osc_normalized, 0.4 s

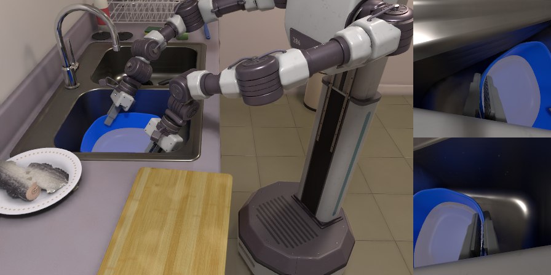R 729 -294 72, 67 13 -73, -4 -98 -20, 7. L 669 -42 67, 61 -2 -79, 35 -89 29, 9. Camera 843 744 785, -35 -70 -62, -90 44 0

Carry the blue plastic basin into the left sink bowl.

[0.007, 0.001, -0.004, 0.003, -0.005, -0.006, 0.22, 0.014, 0.003, -0.023, -0.004, 0.009, 0.007, 0.37]
